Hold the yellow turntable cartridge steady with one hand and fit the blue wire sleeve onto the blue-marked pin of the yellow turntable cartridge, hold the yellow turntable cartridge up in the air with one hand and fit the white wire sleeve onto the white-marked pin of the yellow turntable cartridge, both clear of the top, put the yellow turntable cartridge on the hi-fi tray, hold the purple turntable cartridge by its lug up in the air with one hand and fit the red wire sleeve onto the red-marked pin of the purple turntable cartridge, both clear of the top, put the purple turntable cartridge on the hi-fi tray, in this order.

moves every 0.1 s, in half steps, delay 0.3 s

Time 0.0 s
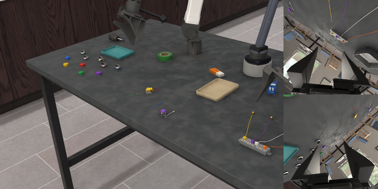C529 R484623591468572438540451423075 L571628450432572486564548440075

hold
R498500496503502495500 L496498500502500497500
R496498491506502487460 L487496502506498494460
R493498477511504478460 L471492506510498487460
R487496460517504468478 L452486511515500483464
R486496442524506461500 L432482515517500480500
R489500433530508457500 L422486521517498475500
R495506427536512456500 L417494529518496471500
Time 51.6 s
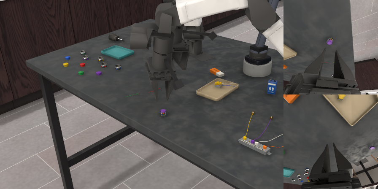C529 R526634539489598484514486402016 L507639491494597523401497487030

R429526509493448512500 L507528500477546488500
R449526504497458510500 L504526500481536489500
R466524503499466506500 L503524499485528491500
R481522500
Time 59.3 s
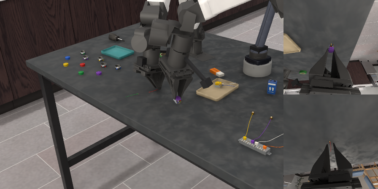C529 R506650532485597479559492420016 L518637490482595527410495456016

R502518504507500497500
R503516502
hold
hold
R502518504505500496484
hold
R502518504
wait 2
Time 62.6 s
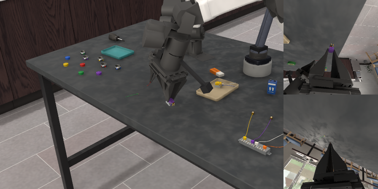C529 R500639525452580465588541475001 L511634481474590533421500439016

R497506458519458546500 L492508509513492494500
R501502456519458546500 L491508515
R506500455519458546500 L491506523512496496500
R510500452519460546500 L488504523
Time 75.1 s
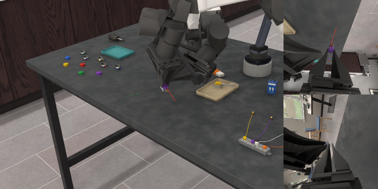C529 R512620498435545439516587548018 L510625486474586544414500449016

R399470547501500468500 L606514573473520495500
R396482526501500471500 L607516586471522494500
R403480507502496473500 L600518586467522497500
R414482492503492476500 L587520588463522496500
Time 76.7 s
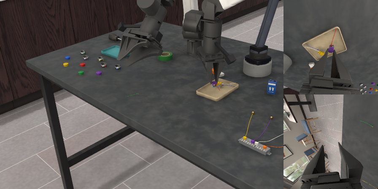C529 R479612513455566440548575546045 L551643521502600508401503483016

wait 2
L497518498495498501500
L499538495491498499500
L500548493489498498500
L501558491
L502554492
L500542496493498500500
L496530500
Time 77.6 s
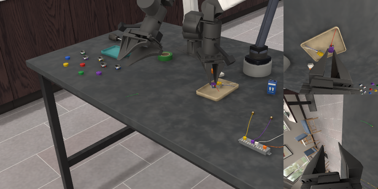C529 R479611513455566440548575546045 L552646521502600506401503483016

L495522501
L493514503498498503500
L493506503501500503500
L492504505
hold
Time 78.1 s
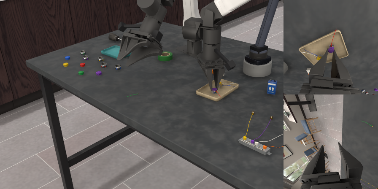C529 R479611513455566440548575546045 L552648520503600504402504483016

hold
L492504505501500503510
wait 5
L493478503501500505500
L493452503
L499430502501498505500
L505408499501496505500
L524394491
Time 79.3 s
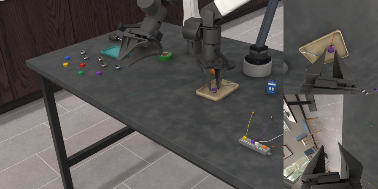C529 R479611513455566440548575546045 L552648520503600505402504483026

L551390482502498501500
L581396467496498495500
L602404454495500490519
L603414452
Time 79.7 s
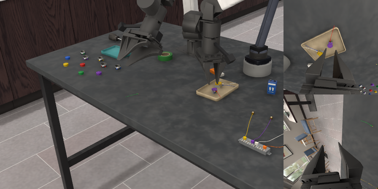C529 R479611513455566440548575546045 L552640520501600506402502482026

L599426452
L583446459
L566464467493498491500
L548480478
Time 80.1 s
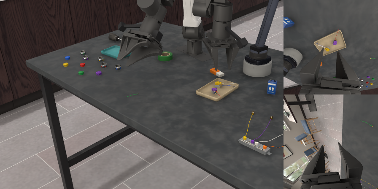C529 R479611513455566440548575546045 L560628516501600506401502483045

L534490486
L519494492498500496500
L505498496
L502498497500500500500
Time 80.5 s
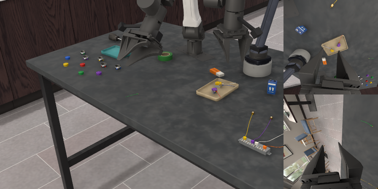C529 R479611513455566440548575546045 L567621512502600505402503483045

hold
hold
hold
hold
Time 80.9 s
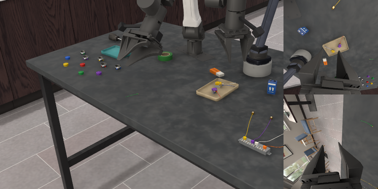C529 R479611513455566440548575546045 L568621512503600505402504482045

hold
hold
hold
hold
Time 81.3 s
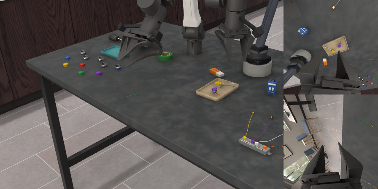C529 R479611513455566440548575546045 L568621512503600505402504482045

hold
hold
hold
R502498497
done
